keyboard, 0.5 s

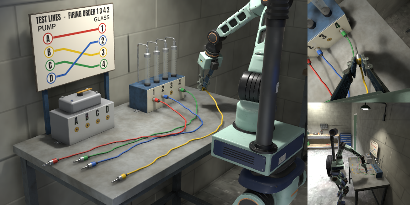R 237 652 1960, -15 94 32, 90 -1 44, 17. Base. Camera 1627, 0 35 94, 100 0 0

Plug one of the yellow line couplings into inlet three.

> a78 f25 q20 x17
